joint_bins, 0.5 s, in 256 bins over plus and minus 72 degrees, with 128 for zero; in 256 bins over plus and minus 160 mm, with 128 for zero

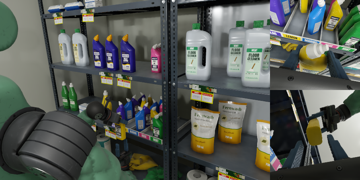R joints 31 14 -59 68 34 104 31, 722 -25 -1, -1 -1 100, -97 26 0, 55. L joints 30 13 -40 124 3 -89 33, 732 -29 131, 78 -21 -59, -26 -97 0, 55. Torso joints 693. Base. Camera -236 -583 642, 86 41 -29, 41 -91 -6

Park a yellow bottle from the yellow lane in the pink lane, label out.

128 128 128 128 128 128 128 128 133 123 127 119 127 130 128 107 128 128 128 128
